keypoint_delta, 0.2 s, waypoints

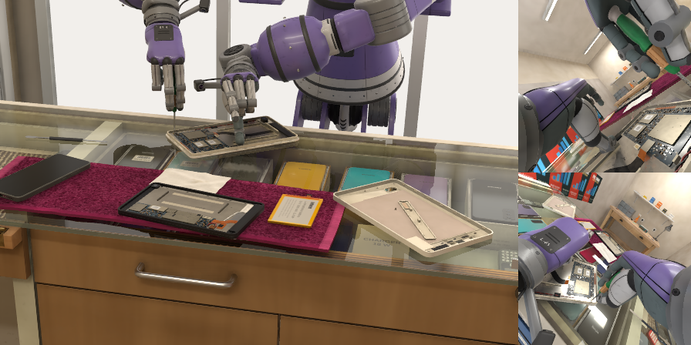R -142 473 1432, 4 99 -10, 11 -10 -99, 13, tips 15 33 125, 24 61 125, 6 61 126, -10 40 66. L -28 493 1353, 10 64 -76, 5 76 65, 45, tips 12 -6 122, 15 -90 124, 7 -44 74, -10 -40 66. Camera 538, 1 39 92, 100 -2 0

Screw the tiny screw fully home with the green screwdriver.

R494502498496501503523500503t500500500i500500500m500500500r500500500 L500500499500504504500497498t500500499i500500500m500500500r500500500
